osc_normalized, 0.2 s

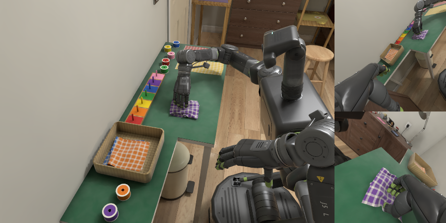R 448 -218 835, 0 0 -100, 5 100 0, 28, tips 15 25 124, 21 68 125, 4 68 125, -12 68 122, -28 71 109. L 286 335 1083, 0 0 -100, -86 52 0, 96, tips 15 12 123, 21 -106 124, 4 -106 125, -13 -107 122, -28 -104 102. Base. Camera 446 702 1598, 7 -74 -67, -100 -9 -1

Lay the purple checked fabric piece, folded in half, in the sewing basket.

[-0.003, -0.002, 0.001, 0.000, 0.000, 0.000, 0.42, 0.000, 0.000, 0.000, 0.000, 0.000, 0.000, 0.000, 0.000, 0.000, 0.000, 0.000, 0.000, 0.000, 0.000, 0.000, -0.003, 0.001, 0.001, 0.000, 0.000, 0.000, -1.00, 0.000, 0.000, 0.000, 0.000, 0.000, 0.000, 0.000, 0.000, 0.000, 0.000, 0.000, 0.000, 0.000, 0.000, 0.000, 0.000, 0.000, 0.000]
